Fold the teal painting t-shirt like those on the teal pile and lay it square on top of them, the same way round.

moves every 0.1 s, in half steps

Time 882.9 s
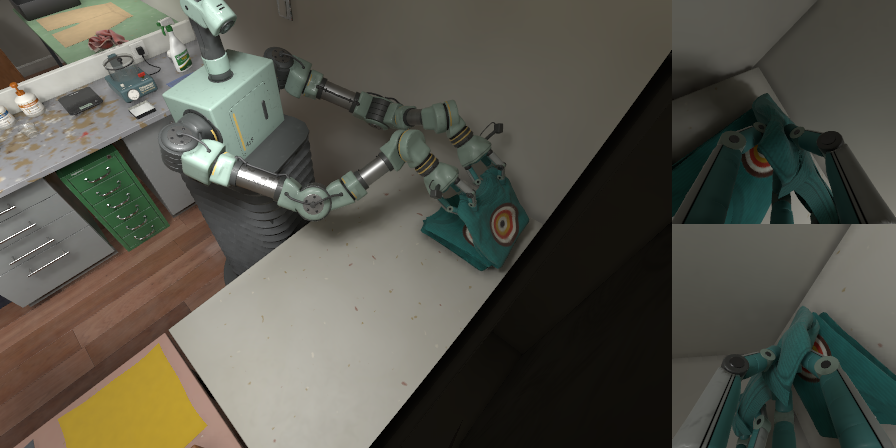C552 R578677400570556456461581543003t500489648i508504648m493504648e474668404 L603677422564558449539419457005t500507646i508492644m492490645e527672503

R485508512 L487508512
R487506507 L490506509501502502500
hold
L494498502
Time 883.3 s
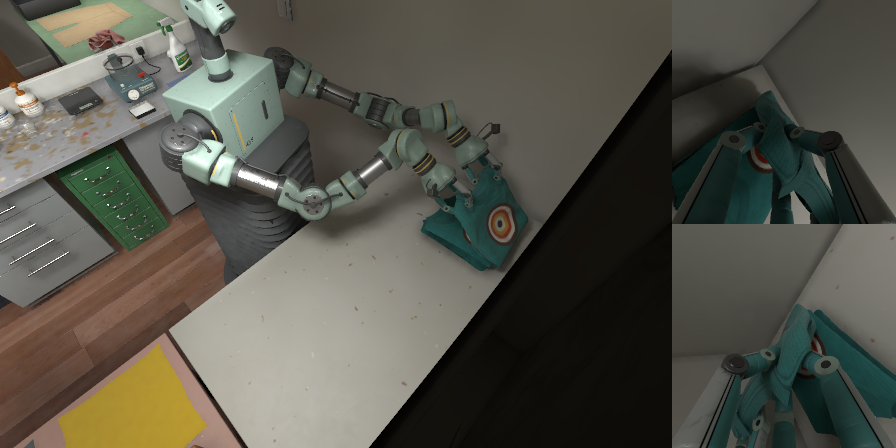C552 R577679401569557456461581544003t500489648i508504648m493504648e474670405 L602679424563559449540419456005t500507646i508492644m492490645e526673505

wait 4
L496496499
hold
hold
R494496502 L494494500
R493496504 L492494502
R489496507 L489494505
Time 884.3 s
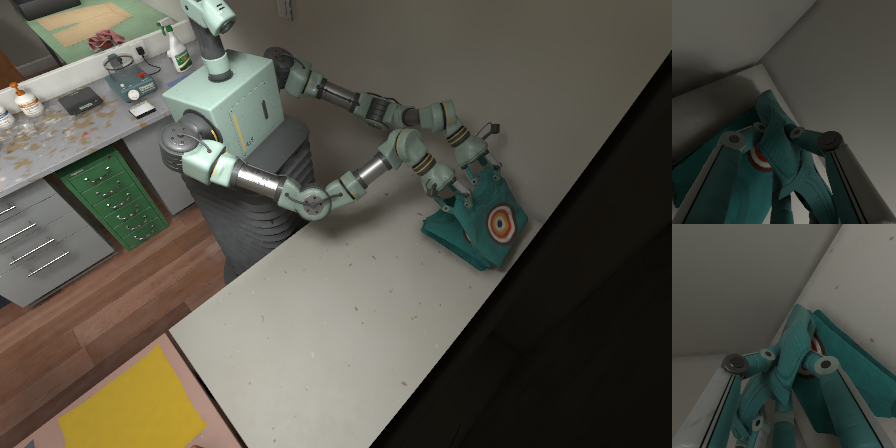C552 R577679402569557456461581544003t500489648i508504648m493504648e474670405 L602679424563559449540419456005t500507646i508492644m492490645e526673505

R488496509 L487496507502498499500
R486496510500502500500 L484496510
R485498512 L483498513
R483500513498502501500 L483500513
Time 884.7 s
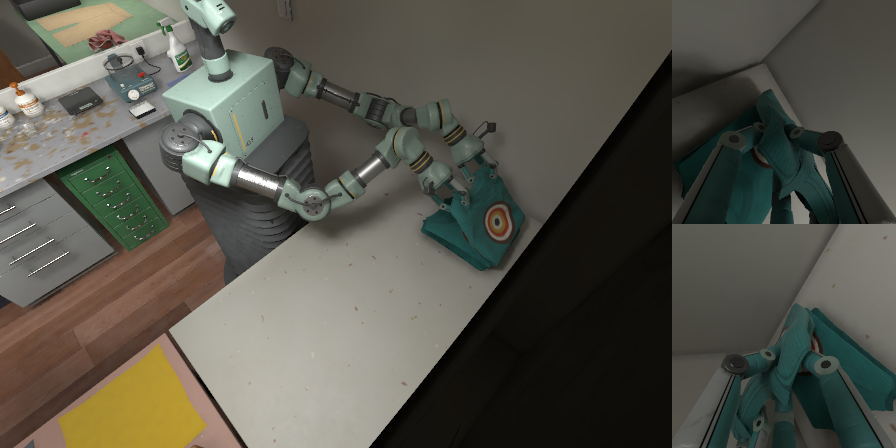C552 R575679403568557455461581544003t500489648i508504648m493504648e474672406 L600679426563559450540420456005t500507646i508492644m492490645e526675507

R481504515498502501500 L483504515500502500500
R479510516 L481510515
R479516516498502501500 L482516517498502501500
R481522515498504501500 L481520515
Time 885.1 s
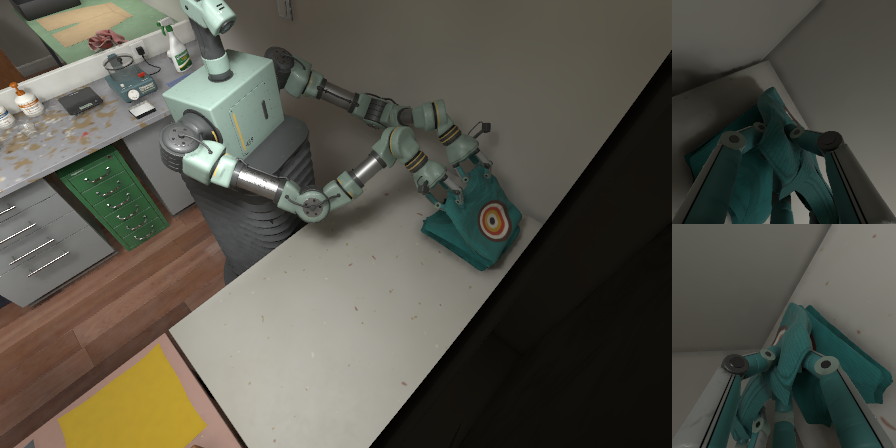C552 R572681406568557454461581544003t500489648i508504648m493504648e473675407 L597681428563559449540419456005t500507646i508492644m492490645e525677510

R484524517498504501500 L483524515498502499500
R483530515498504501500 L483528515498504499500
R483532515 L485532514
R483536513498502501500 L485536514498504501500
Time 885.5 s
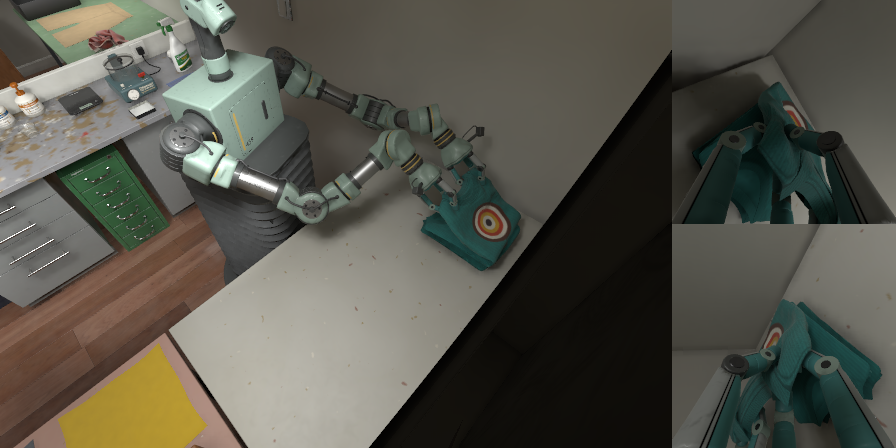C552 R570687409566557452462582543003t500489648i508504648m493504648e471679409 L595686431562558447538419456005t500507646i508492644m492490645e524681515

R485536512498502501500 L485536514498502501500
R487538512498504501500 L485538512496502501500e484530517
R487540512498504501500 L486538510498502501500e483528513
R488540511 L488540509498502501500e483528513
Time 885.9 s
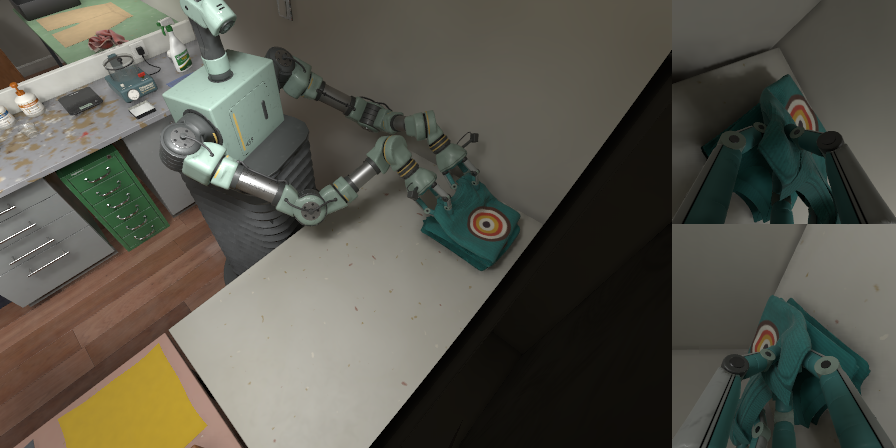C552 R568694411565557450462582543003t500489648i508504648m493504648e469683411 L593694433561557446538418457005t500507646i508492644m492490645e521686519

R488538509498502501500 L490538511e485522514
R490536509498502501500 L490536509498502499500e485522514
R489534507 L490534509
R492534508498502501500 L492532508
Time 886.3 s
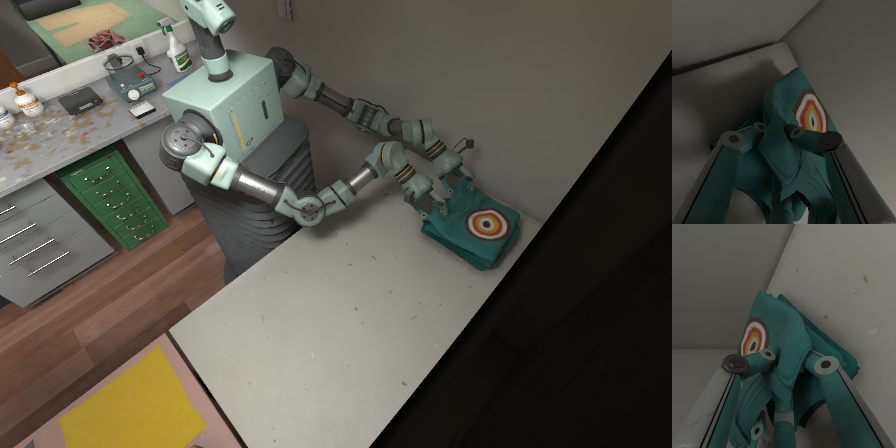C552 R567701412565556448462582543003t500489648i508504648m493504648e468686412 L591700435561556444538418458005t500507646i508492644m492490645e518690522

R491530506 L491530506
R493524504 L493524504
R493520504 L495520503
R494514502 L497512503
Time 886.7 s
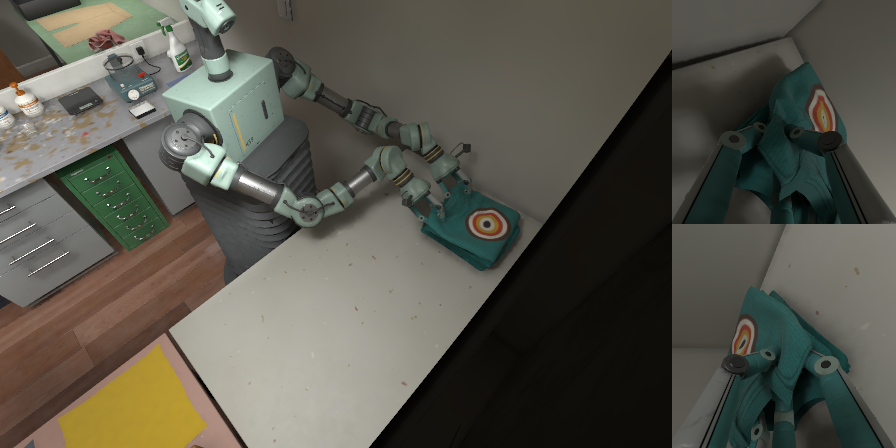C552 R566705413564556448463583542003t500489648i508504648m493504648e467688413 L591705436561556444537417458005t500507646i508492644m492490645e517693523

R496508501 L496508501
hold
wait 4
R498498499
R499498498
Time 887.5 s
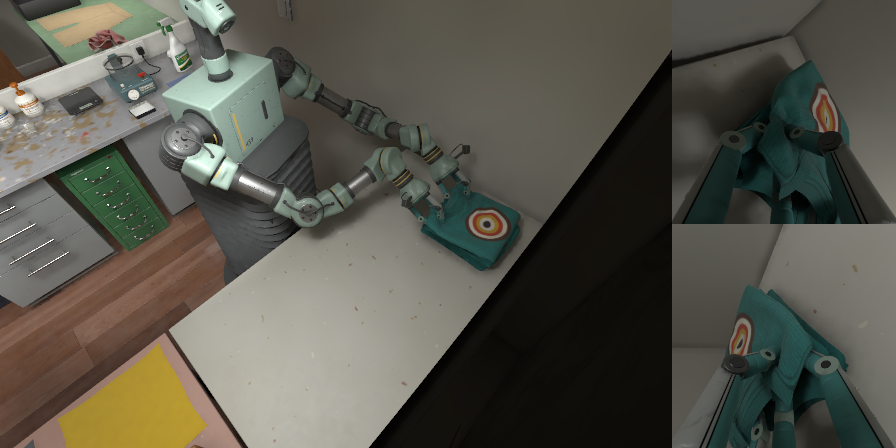C552 R566706414564556448463583542003t500489648i508504648m493504648e466688413 L591706436561556444537418458005t500507646i508492644m492490645e516693524

hold
hold
hold
R498496499498500499500t500534476i462478462m540477460 Lt500470478i470521472
Rt500527483i469482473m532481472 L499496498t500478485i476517481m523519481
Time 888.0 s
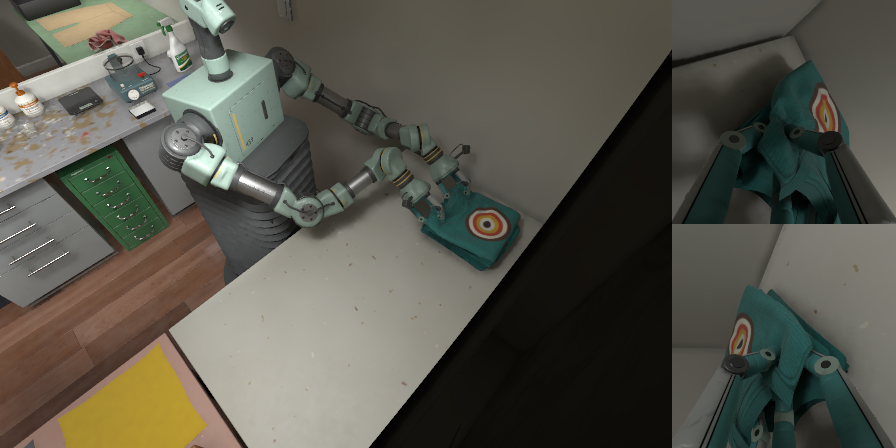C552 R566706413564556448463583542003t500489648i508504648m493504648e466688413 L591706436561556444537418458005t500507646i508492644m492490645e516693524

R499494496t500509493i490494490m511494490 L499494498t500495495i493508495m507509495
Rt500496498i505503498m494503498 Lt500508500i505500502m495502501
Rt500494498i507504498m492505498 Lt500509500i507499502m493501502
Rt500494500i508504500m491505499 Lt500508500i508497503m493500502
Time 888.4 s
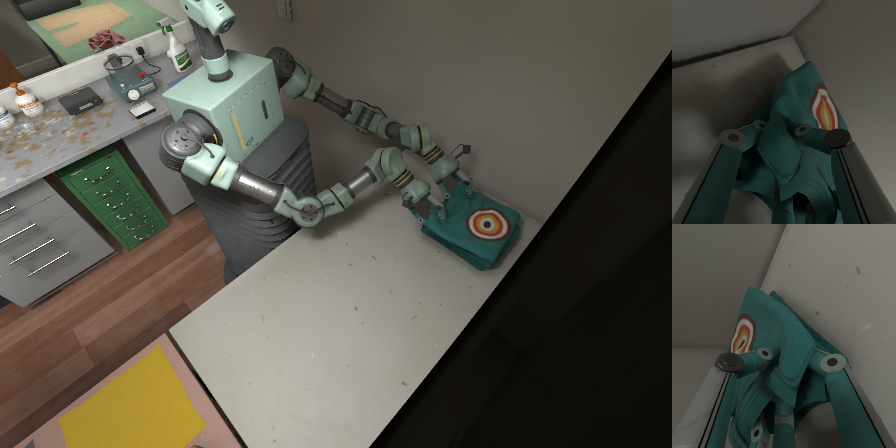C552 R566706413564555447463583541010t500485646i511506646m490506646e467688413 L591706436561556444538418458012t500515647i511493646m488492646e516693523

Rt500496500 Lm494500502
Rt500496501i505503501m494503501 Lt500504500i504497500m495498500
L498494499
hold
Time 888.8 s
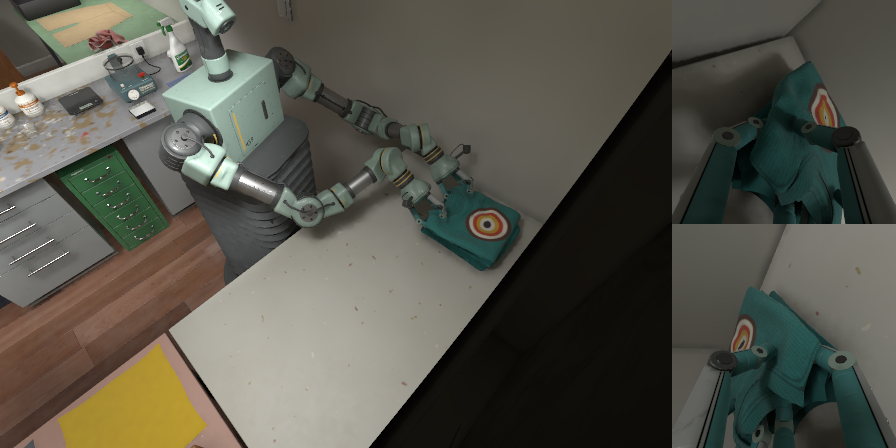C552 R566706413564555447463583541024t500480647i518510647m483510646e467688413 L591706435561556444537418458024t500520647i517490647m483491647e516693523

Rt500499500 L498496499
hold
R495498503 L494498502
R491498506 L491498504
R488498509 L488496509
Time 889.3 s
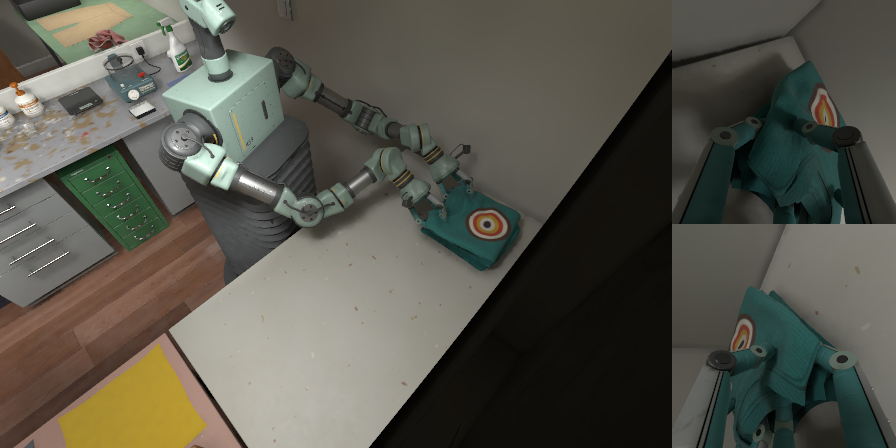C552 R566706413565555447463583541026t500479647i518511647m482510646e466688413 L591706436561556444537418458026t500521647i518489646m482490646e516693524

R486496510 L487496512
R484496510 L485496512
R485496512 L485498512
R483496515502500499500 L483496515
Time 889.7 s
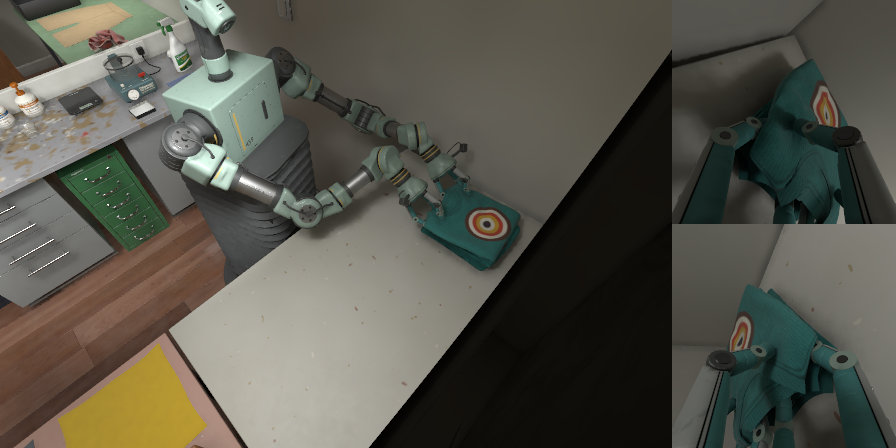C552 R564706415565555447463583541026t500479647i518511647m481511647e465690414 L589706438561556444537418458026t500521647i518489646m482490646e516694526

R483496515504498501500 L483496515502498499500
R481496515506496500500m501500500 L481494515504496499500
R479494514506494500500 L481496515506494500500e493508498
R479496514506494500500 L481494515508494500500
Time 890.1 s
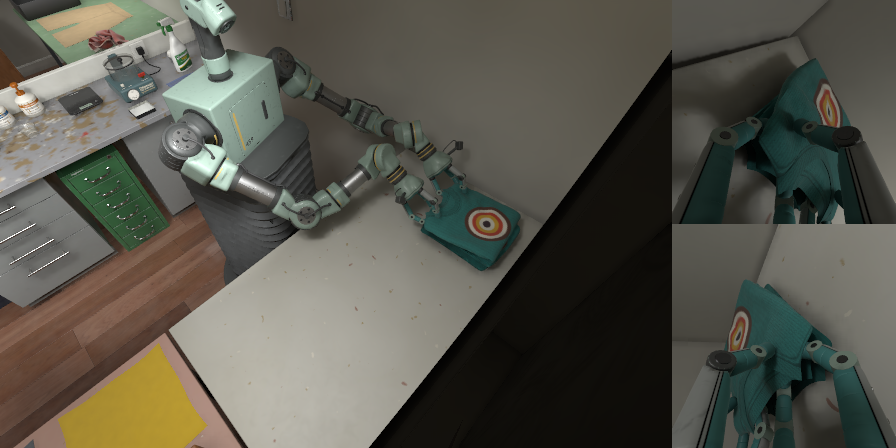C552 R561706418565557450462582543026t500479647i518511647m482511647e464692415 L586706440562557446538418457026t500521647i518489646m482490646e515695528

R479496516508494500500 L479494516508492500500
R479496516508494500500 L479494516508492500500
R479494516508492500500 L479496516508492500500
R479494514508492500500 L479496516509492502500
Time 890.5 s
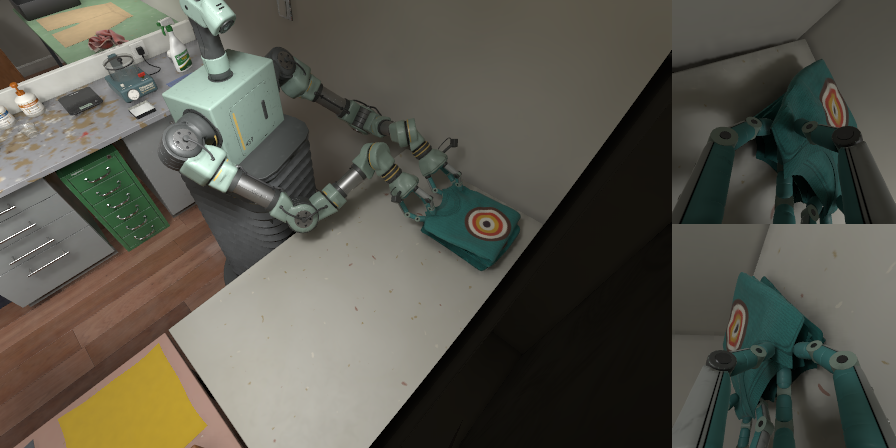C552 R558706421567559455460580545026t500479647i518511647m482511647e461695414 L583705443564560452540420455026t500521647i518489646m482490646e513696529

R481494515508492500500 L479494516508494500500
R481492515508494500500 L481490513508494500500
R481488515508494500500 L481486513508494500500
R481486513508494500500 L483484513508494500500
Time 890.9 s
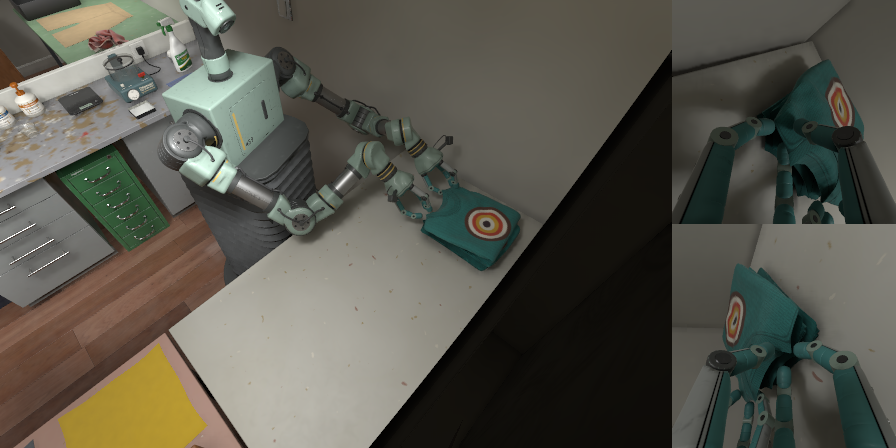C552 R556705424569561461458577547026t500479647i518511647m482511647e460697414 L580704446566562457542423453026t500521647i518489646m482490646e513696529

R483484513508494500500 L483484513508494500500
R484484510506494500500 L484486510508494500500
R486486510506496500500 L486486510
R488488509504496501500 L487488507506496500500
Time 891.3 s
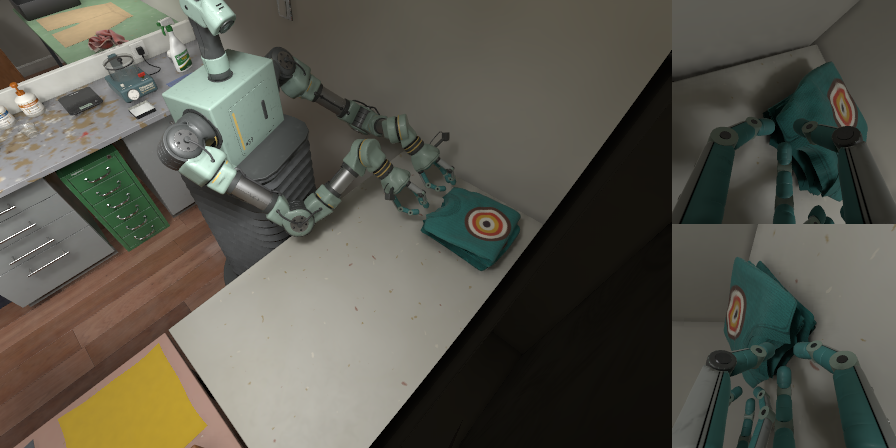C552 R553703426570563466456575549026t500479647i518511647m482511647e458698414 L578703448567564462544425451026t500521647i518489646m482490646e513696528

R490490509504498499500 L489488507
R491492506502498499500 L491490504
R494494502
L496496501
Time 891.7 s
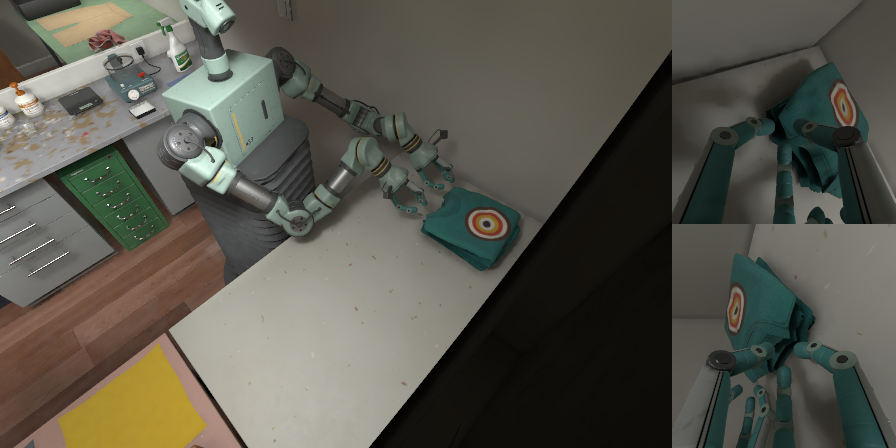C552 R552702427570563468456574550026t500479647i518511647m482511647e458699415 L577701450567565464545426450026t500521647i518489646m482490646e514696528

hold
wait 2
R498492499 L498492499
R498488499498498501500 L499488498498498501500
R501484498 L501484496
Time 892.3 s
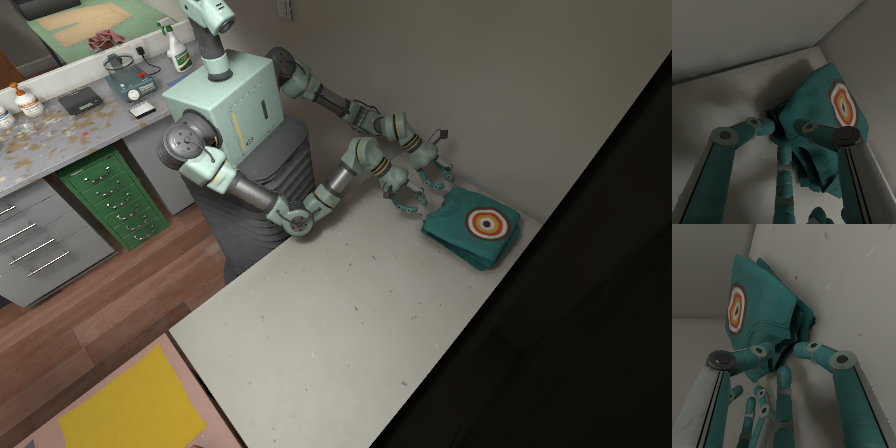C552 R552701427570563468456575550026t500479647i518511647m482511647e458699415 L577701450567565464545426450026t500521647i518489646m482490646e514695528

R503484495497498503500 L504482493
R508482490 L508480490498500501500
R511480487497498503500 L512480484496500501500
R516480481496498501500 L516480481496498501500
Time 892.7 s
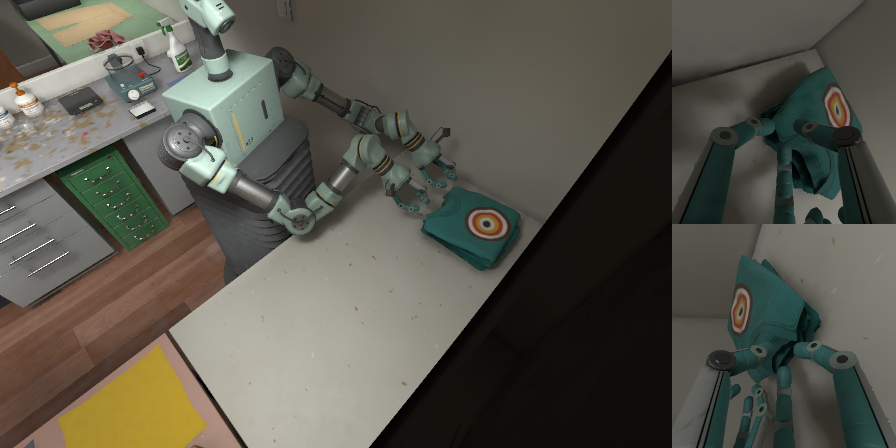C552 R554699426570564468454575548026t500479647i518511647m482511647e460696414 L579698448567565464546425452026t500521647i518489646m482490646e515694526

R521480476496496501500 L521480476496498501500e510490466
R525484471494496502500 L527480470496498501500
R530482465494496502500 L532482465495498503500
R535484462495496503500 L537484461
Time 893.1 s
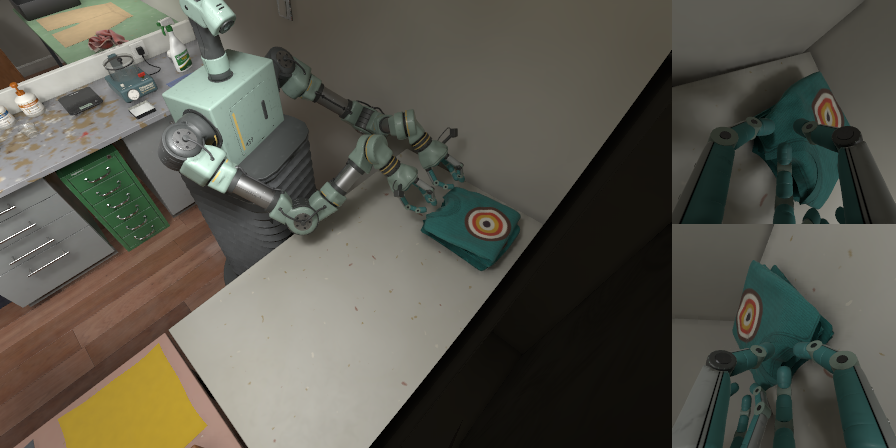C552 R558696421570564467452576544026t500479647i518511647m482511647e463692411 L583696443567564463547425454026t500521647i518489646m482490646e517692520

R539486459497496503500 L541486458494498502500
R542488456495496503500 L544488455
R544492453 L547492452494498502500
R546494453494496502500 L547494450
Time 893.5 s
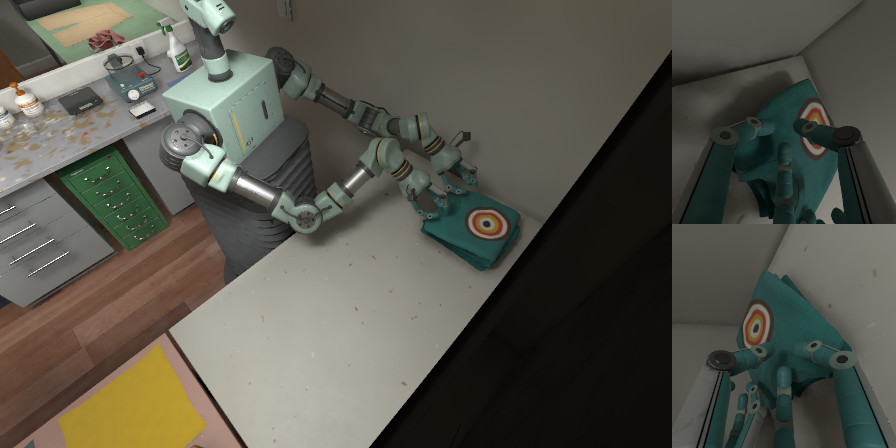C552 R566695414569564467449576541026t500479647i518511647m482511647e467685406 L591694436566564462548424456026t500521647i518489646m482490646e520687513

R546498453494496502500 L549498452494498502500
R546502453494496502500 L547502452
R542506456494496502500 L544506455494498502500
R539508459495496503500 L541508458
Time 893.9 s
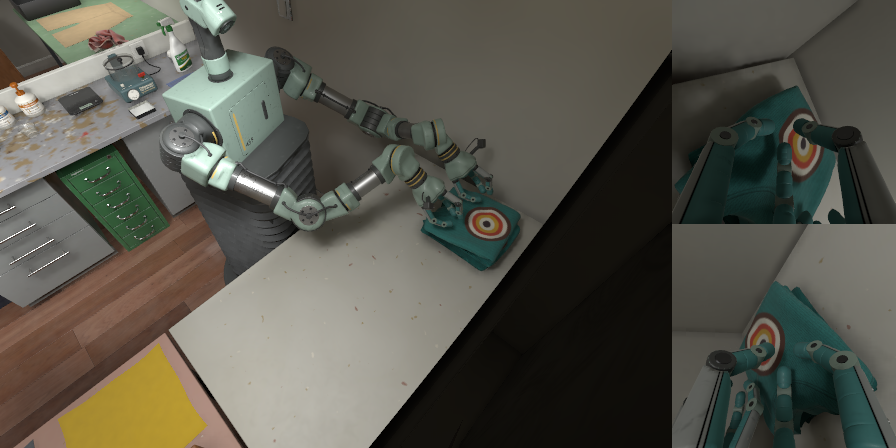C552 R574696406569564466448576538026t500479647i518511647m482511647e470678403 L600695428566564461550424459026t500521647i518489646m482490646e522681505

R533512462495496503500 L535510462494498502500
R531514467 L533514467
R526518473496498501500 L525518471494500502500
R519518478496498501500 L521518478
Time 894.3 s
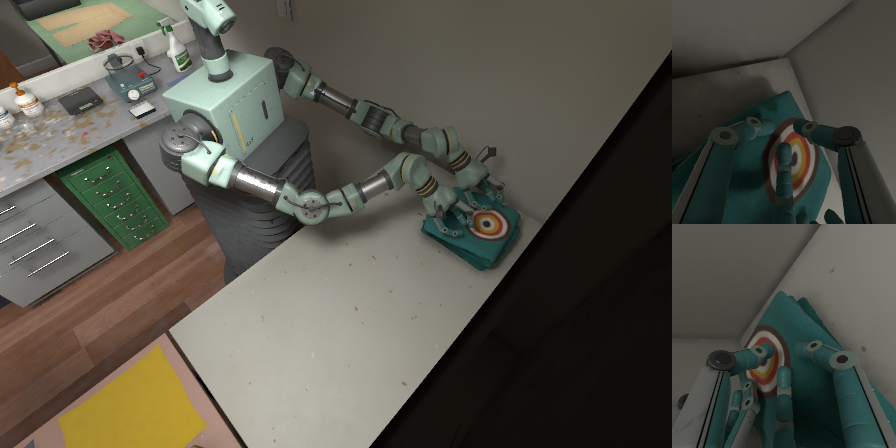C552 R581699400568564465446576535026t500479647i518511647m482511647e473672403 L607698422566564460551423461026t500521647i518489646m482490646e523677498

R514518482494496502500 L516520481496498501500
R509520487 L511520487496498501500
R506522490496496501500 L508520490
R502520493 L502520493496500501500
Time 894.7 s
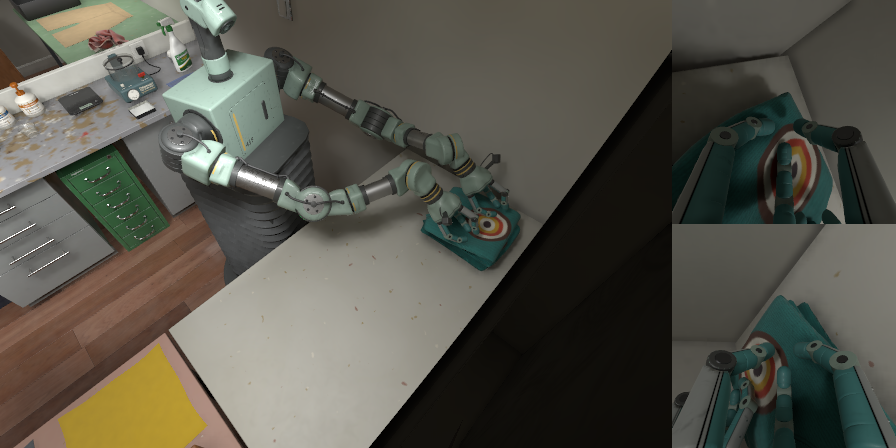C552 R583703398568564465444577532026t500479647i518511647m482511647e474670404 L610702419565563458552423464026t500521647i518489646m482490646e523675494

R499518496496498501500 L499518496
hold
L496506501m500499500
R496500499
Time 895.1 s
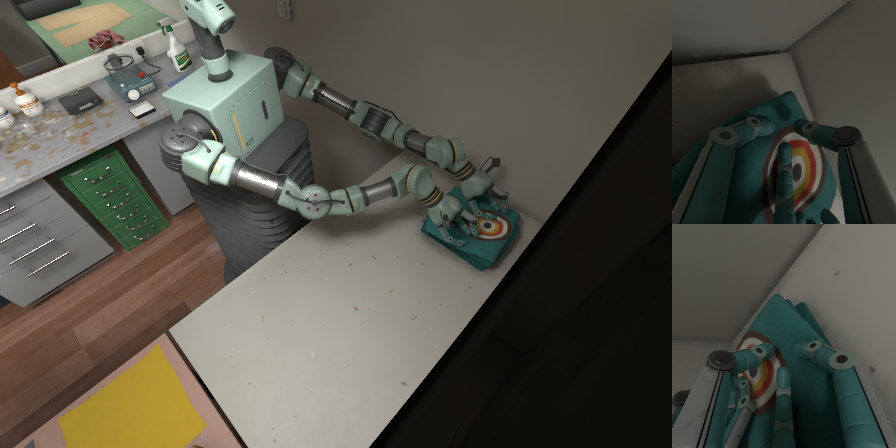C552 R584705397568564464444577530025t500479647i518510646m482510647e474670405 L610705418565563457552422465025t500521647i518490646m482491646e522675493

R496500499m500501500 Lm500498501
Li501500501
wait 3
Ri501502500 Li501499500m500497501
Rm499502500
hold
Ri501502501 Lm500497500
Li501498500
Rm500502501
Ri502502501 Lm499497500
Li500499501
Ri502503501
L496500499
L498500499m500497501
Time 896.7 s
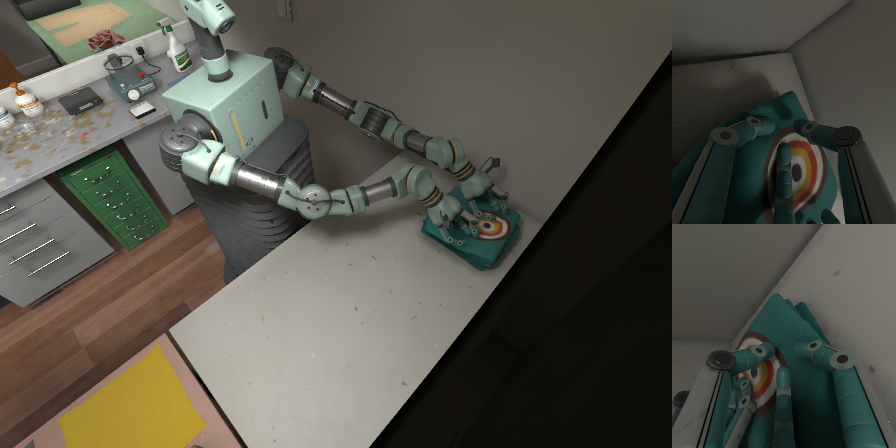C552 R584705397568564465444577530026t500479647i518510646m482510647e474670405 L610705418565563458552422465026t500521647i518490647m482489646e522675493

R496498499500502500500
L499500496
R496498499500504500500 L499500496
R496500499500504500500 L502500493499502498500
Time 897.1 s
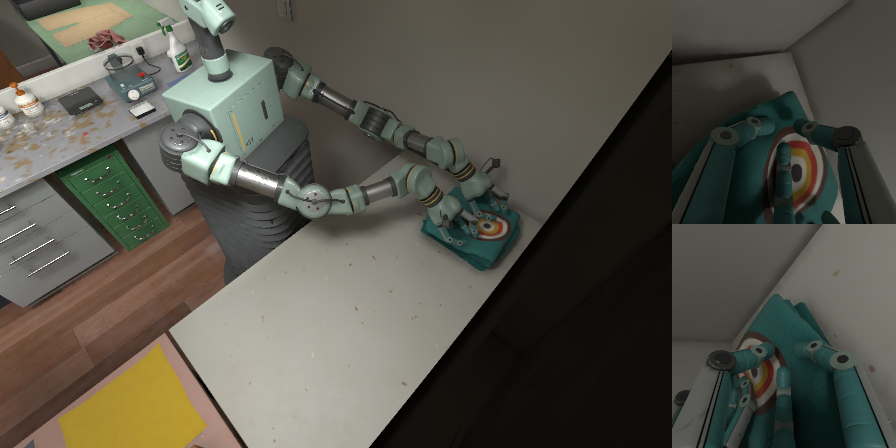C552 R584705397568564464444577530026t500479647i518511646m482510647e474670405 L610705418565563458552422465026t500521647i518490647m482489646e522675493

R496500499500504500500 L502498491
R498500499500504500500 L503498489499504498500i501499500
R498498499500504500500 L505498486m499498501
R498498499500506500500 L505498486499504498500m498498501
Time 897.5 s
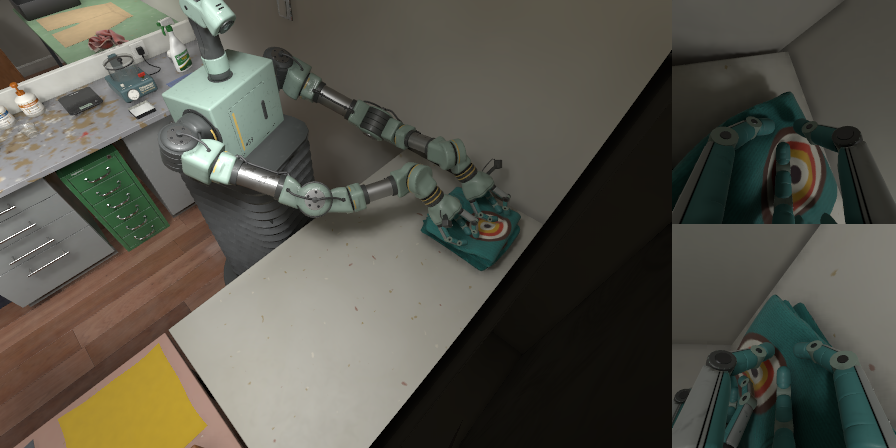C552 R584705397567564462445577532026t500479647i518511646m482510647e475669407 L611705417565563456551422464026t500521647i518489647m483489646e522673491

Ri502502502 L505498486498504499500
R495500497500504500500 L503498489498504499500
R495500497500504500500 L503498489m497499501
Ri501502501 L502498491499502498500
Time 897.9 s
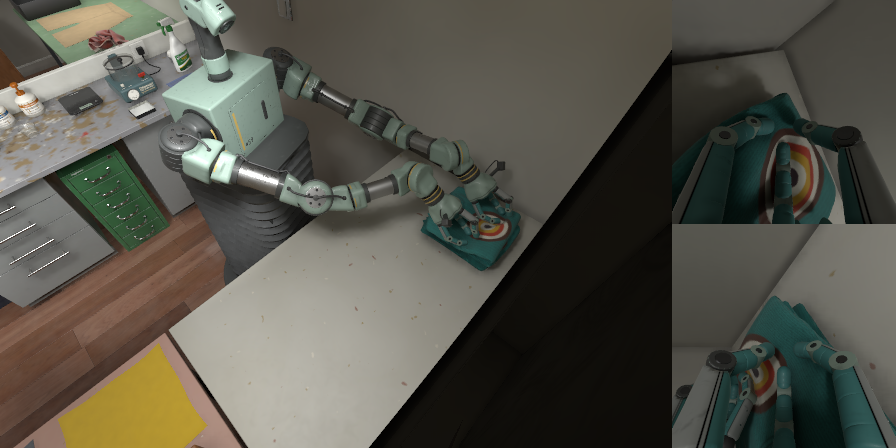C552 R584705397566564461445577533026t500479647i518511647m482511647e475669408 L613705415564562455550422464026t500521647i519489647m483489646e523671489

L500498492
L498498494500502500500
Ri502502500 Lm498499501
hold
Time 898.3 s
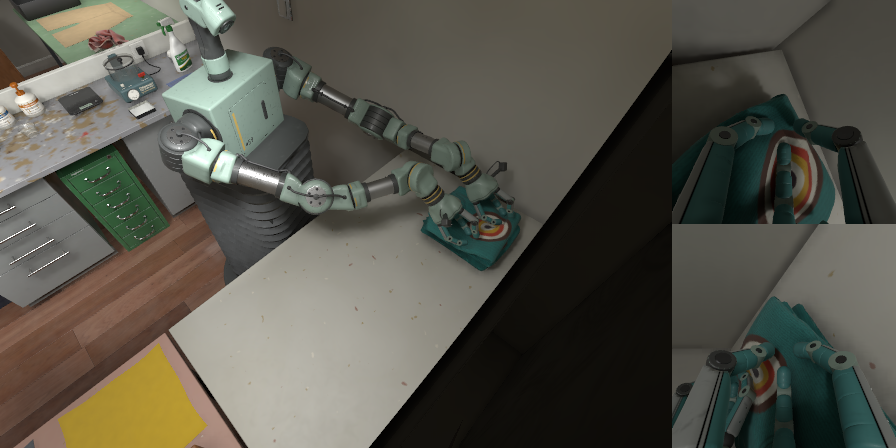C552 R584705397566564460446577534026t500479647i518510647m482511647e475668408 L613706414564562454550422463027t500521647i519489646m482489647e523670488

Ri502503500
hold
Li500499501
hold
Lm499499501
Ri502502501
hold
Li499499500
hold
hold
Lm499499500
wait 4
Lm500499500
Li500499499
hold
Ri502502502
hold
hold
Li500499501
Ri502502501 Lm499499501
Li499499501
Ri502502500
hold
L495496497499500498500
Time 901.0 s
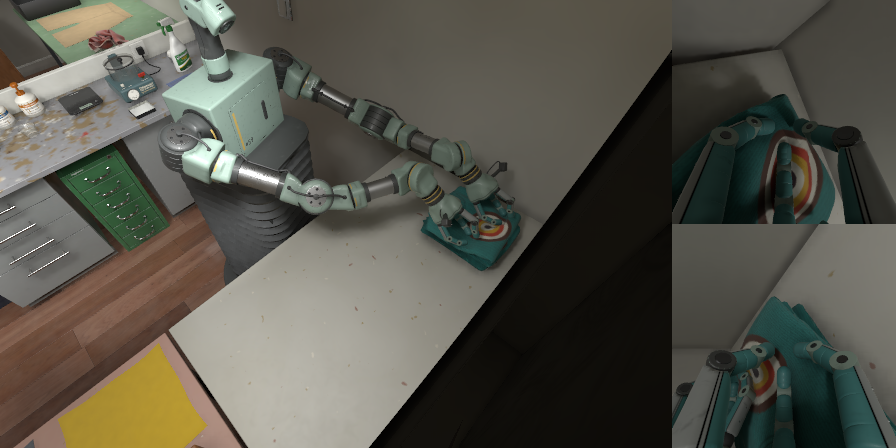C552 R584705397566564460446577534026t500479647i518511647m482511647e475668408 L613706414563562454550422463026t500521647i518490647m482490647e523670488

L497496495497500497500
L498496494497500495500
L498496492494500493500
L498494492i500499500m500499500
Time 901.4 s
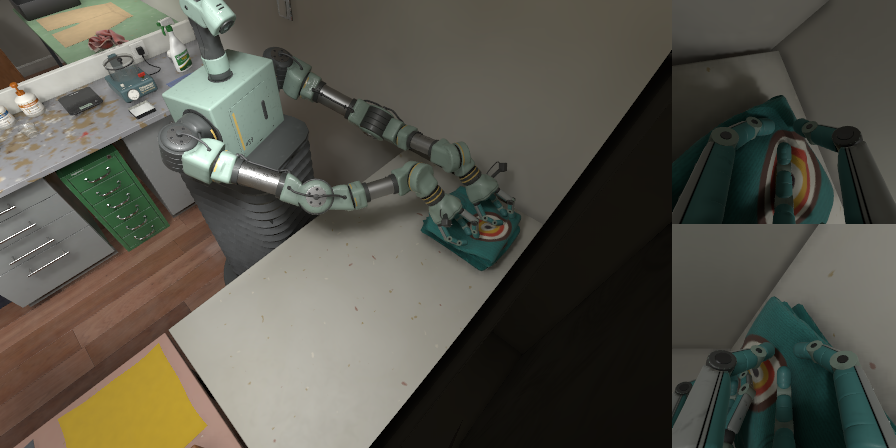C552 R584705397566564460446577534026t500479647i518511646m482511647e475668408 L614705413565560453548420464026t500521647i518489647m482489647e522670488

Rm499501500 L498494492496502493500
L500494494496502493500
L500494494496500493500
L498494494494500493500
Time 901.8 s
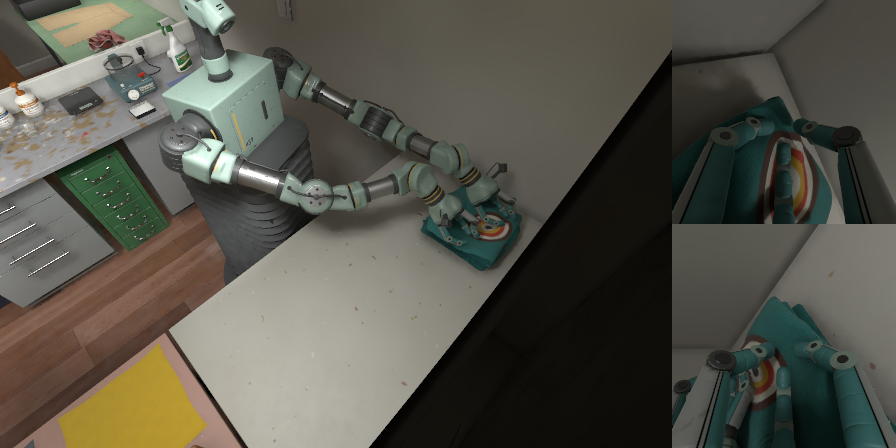C552 R584705397566564460446577534026t500479647i518511646m482510646e475668408 L615705412567556452545417466026t500521647i518489647m482489647e522671488

L498494494495500495500
R494496500m500501501 L498494494497500495500m499500500
R494494500 L499492496497500497500
R494488500499500498500 L499490496
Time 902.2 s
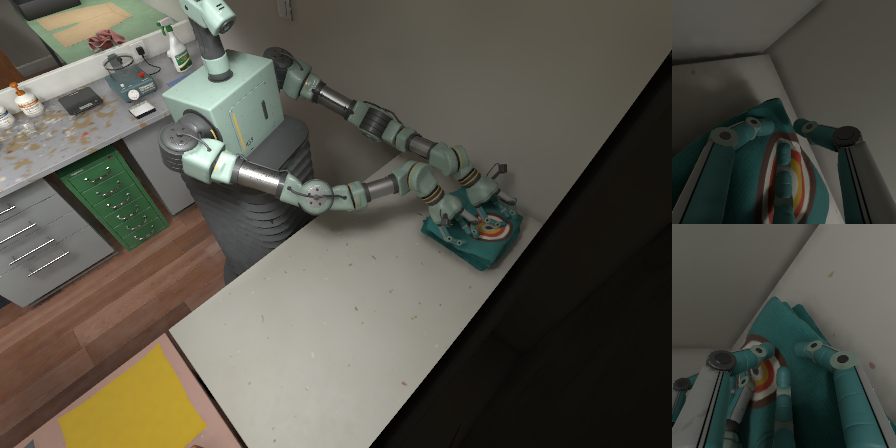C552 R584705397566564460446577534026t500479647i518511647m482510647e475669408 L615704411568553450543415468026t500521647i518489647m482489647e522672488

R496482499499500496500 L497486497497500497500i501500500
R494474500497500495500 L497480497m500501500
R494466500497500495500 L497472497i501501500
R494464500497500495500i500499500 L496466499499500496500i500501500
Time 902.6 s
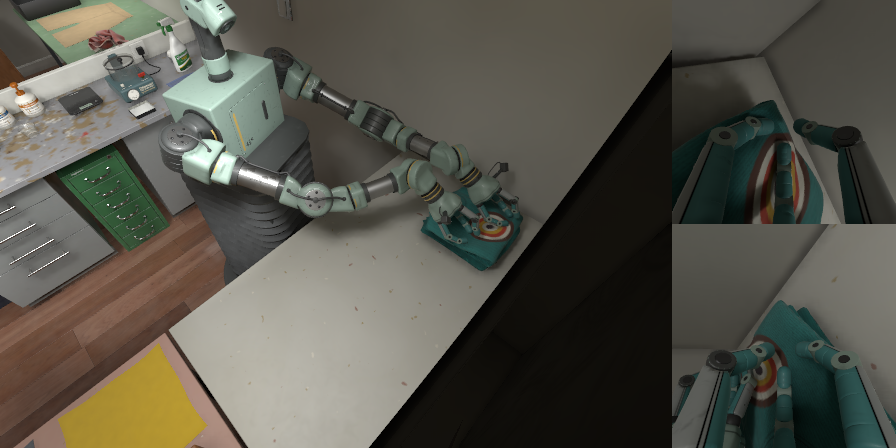C552 R584701397567562459448579533028t500479647i520512647m482511647e475669406 L616702411569552450542415469027t500521647i519489647m481490647e522671488

R494464502497500495500i499499500m500499500 L494460500
R494470502497500495500 L492464502499500496500
R496476501497500495500i499499500 L494470502
R496484499 L494478502
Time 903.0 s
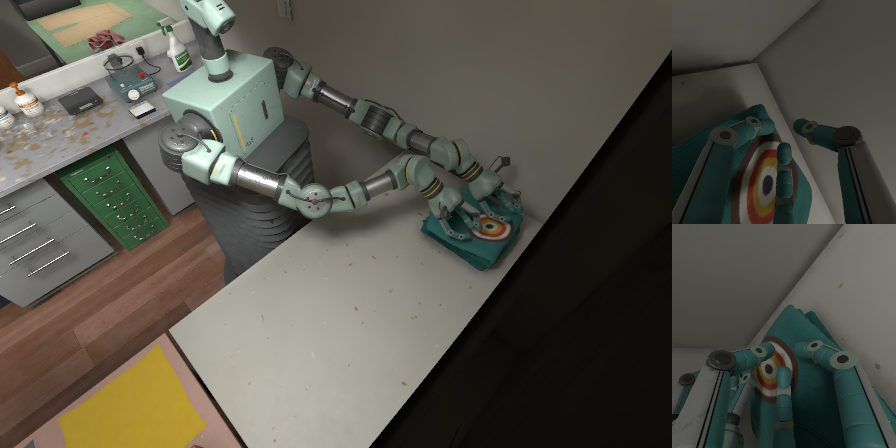C552 R584697397569559458450581531027t500479647i519511647m481510647e474669405 L616696411570550449540414469026t500521647i518489647m481490647e523671489

R496490499
hold
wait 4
R494496502 L494496502
hold
